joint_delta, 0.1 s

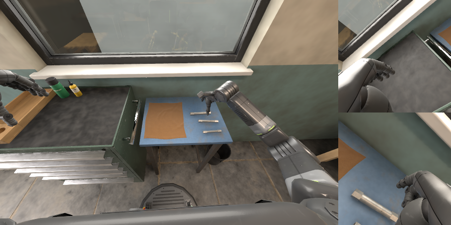R joints 43 41 -39 100 36 -78 35, 539 -248 102, 0 0 -100, 100 2 0, 69, tips 15 -10 124, 15 103 124, 6 44 75, -10 40 67, -21 39 60. L joints 50 104 -17 127 100 -78 31, 315 384 370, 0 0 -100, -100 3 0, 96, tips 15 10 124, 21 -103 125, 4 -104 125, -13 -104 122, -28 -103 103. Torso joints 362. Base. Head -3 49. Camera 70 -3 599, 65 -3 -76, -5 -100 0

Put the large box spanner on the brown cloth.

R490479490447480547485480t500515501i500485501m500500500r500500500l499500500 L450437517538439508536477t500485501i500514501m500512500r500512500l500507503 B500500500
